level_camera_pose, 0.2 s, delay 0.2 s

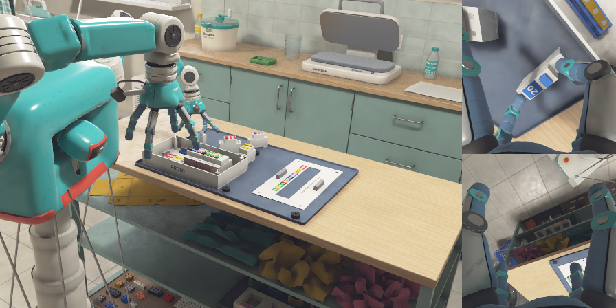R -125 389 938, 0 100 0, 25 0 97, 126, tips 0 -73 123, 72 0 123, 0 72 123, -72 0 123. L -99 691 1753, 17 98 -12, -56 0 -83, 53, tips 0 34 123, 93 0 111, 0 -33 123, -93 0 111. Base. Camera 756, 1 40 91, 100 -4 0
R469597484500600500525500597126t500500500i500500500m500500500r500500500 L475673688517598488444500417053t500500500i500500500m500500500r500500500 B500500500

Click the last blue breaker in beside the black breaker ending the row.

L475673688517598488444500417024t500469487i500500499m500541479
